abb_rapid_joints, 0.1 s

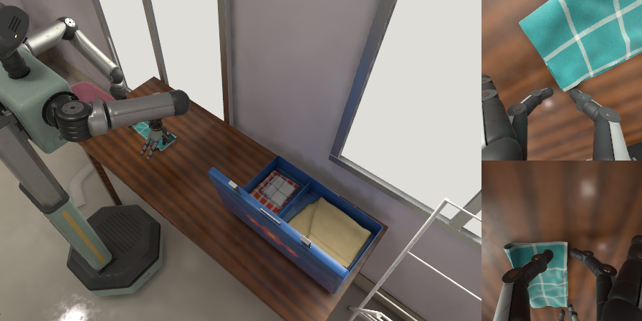R joints 80 25 -124 100 -49 -14 -19, 425 -110 36, 0 8 -100, -100 0 0, 27, tips 0 -23 145, 23 102 129, 0 22 146, -23 101 131. L joints 82 23 -129 100 -46 -14 -142, 428 125 25, 1 -4 -100, -57 -82 3, 26, tips 0 22 145, 23 -103 129, 0 -21 147, -23 -102 129. Torso joints 853. Base. Camera -194 -1165 1452, 46 39 -80, 64 -76 0
T_ROB_R: MoveAbsJ [79.9,25.2,-123.9,100.3,-49.1,-14.0,-18.5], vmax, fine, tool0;
T_ROB_R: g_MoveTo 26.7;
T_ROB_R: Set_thumb [0.0,-22.9,144.8];
T_ROB_R: Set_index [23.0,102.3,129.4];
T_ROB_R: Set_middle [0.0,21.5,146.4];
T_ROB_R: Set_ring [-23.0,100.9,130.8];
T_ROB_L: MoveAbsJ [81.8,23.3,-129.1,99.6,-46.4,-14.1,-141.9], vmax, fine, tool0;
T_ROB_L: g_MoveTo 25.9;
T_ROB_L: Set_thumb [0.0,22.4,145.1];
T_ROB_L: Set_index [23.0,-102.7,129.1];
T_ROB_L: Set_middle [0.0,-21.2,147.0];
T_ROB_L: Set_ring [-23.0,-102.4,129.3];
Set_torso [852.9];
Set_base [0.0,0.0,0.0];

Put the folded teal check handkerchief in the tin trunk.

T_ROB_R: MoveAbsJ [81.3,26.4,-123.2,102.2,-50.2,-13.2,-18.0], vmax, fine, tool0;
T_ROB_R: g_MoveTo 26.8;
T_ROB_R: Set_thumb [0.0,-23.8,144.7];
T_ROB_R: Set_index [23.0,102.6,129.2];
T_ROB_R: Set_middle [0.0,21.8,146.7];
T_ROB_R: Set_ring [-23.0,103.2,128.5];
T_ROB_L: MoveAbsJ [81.8,24.0,-129.4,101.1,-46.3,-15.1,-141.6], vmax, fine, tool0;
T_ROB_L: Set_thumb [0.0,22.3,145.1];
T_ROB_L: Set_index [23.0,-102.1,130.0];
T_ROB_L: Set_middle [0.0,-21.4,147.0];
T_ROB_L: Set_ring [-23.0,-102.3,129.5];
Set_base [0.0,-0.2,0.0];
